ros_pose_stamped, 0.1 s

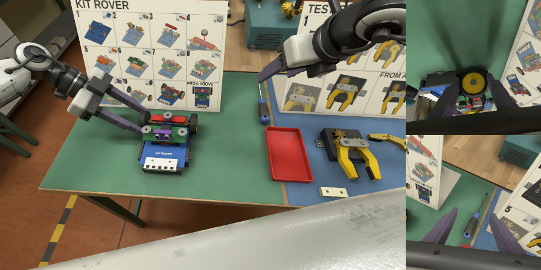R 491 -277 161, 58 3 -82, 5 -100 0, 72. L 504 91 45, -18 -67 -72, 96 -27 0, 59. Base. Head -11 56. Camera 140 -14 471, 55 -11 -83, -20 -98 0
right_pose: {position: {x: 0.4908, y: -0.2774, z: 0.1612}, orientation: {x: -0.953, y: -0.024, z: -0.303, w: 0.006}}
right_gripper: {position: 0.0718}
left_pose: {position: {x: 0.5042, y: 0.0908, z: 0.0454}, orientation: {x: 0.738, y: 0.562, z: -0.297, w: 0.228}}
left_gripper: {position: 0.0587}
base: {forward: 0.0000, left: 0.0000, turn_left: 0.000}
head: {pan: -0.201, tilt: 0.977}

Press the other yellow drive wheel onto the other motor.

right_pose: {position: {x: 0.4908, y: -0.2777, z: 0.1610}, orientation: {x: -0.953, y: -0.024, z: -0.303, w: 0.006}}
left_pose: {position: {x: 0.5005, y: 0.0773, z: 0.0453}, orientation: {x: 0.737, y: 0.560, z: -0.300, w: 0.230}}
left_gripper: {position: 0.0487}
base: {forward: 0.0001, left: 0.0003, turn_left: 0.001}
